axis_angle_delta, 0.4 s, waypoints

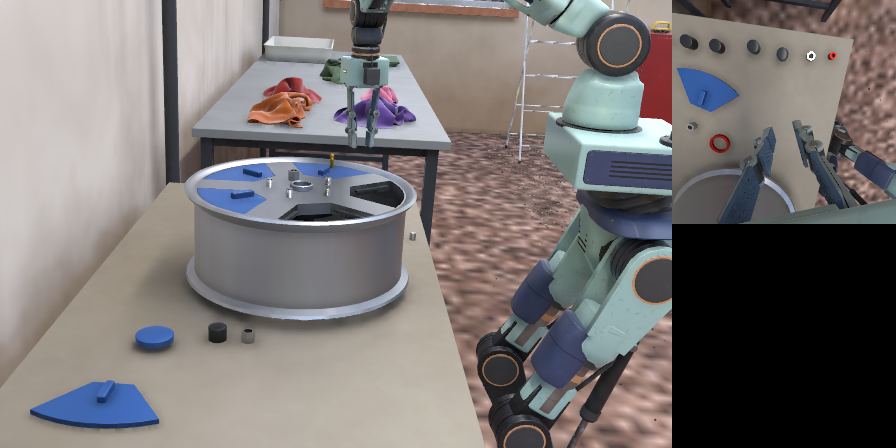R 464 -330 191, -1 0 -100, -91 -42 1, 30. Base. Camera 432 1375 567, 4 -94 -33, -100 -6 5

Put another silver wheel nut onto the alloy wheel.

position: -3.3 -10.2 -5.3; rotation: 0.00 0.00 1.00 27.6
base: 0.0 0.0 0.0
